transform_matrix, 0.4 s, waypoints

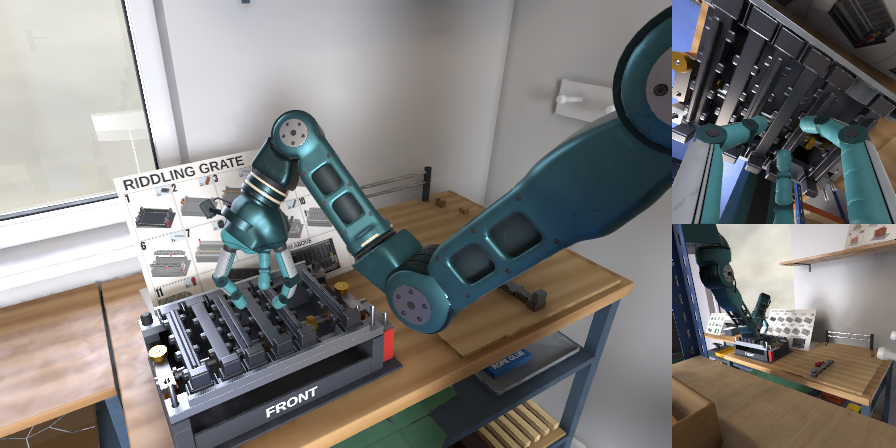R 375 339 147, -1 3 -100, 34 -94 -3, 45, tips 0 -31 153, 27 15 152, -27 15 152. Base. Camera -205 324 562, 87 -15 -46, -18 -98 -1
matrix: 0.939 0.343 -0.009 0.375 0.343 -0.939 0.028 0.339 0.001 -0.029 -1.000 0.147; gripper: 0.045; thumb: 0.000 -0.031 0.153; index: 0.027 0.015 0.152; middle: -0.027 0.015 0.152
base: 0.000 0.000 0.000

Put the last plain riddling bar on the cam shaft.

matrix: 0.939 0.343 -0.009 0.375 0.343 -0.939 0.028 0.338 0.001 -0.030 -1.000 0.252; gripper: 0.046; thumb: 0.000 -0.032 0.153; index: 0.026 0.015 0.152
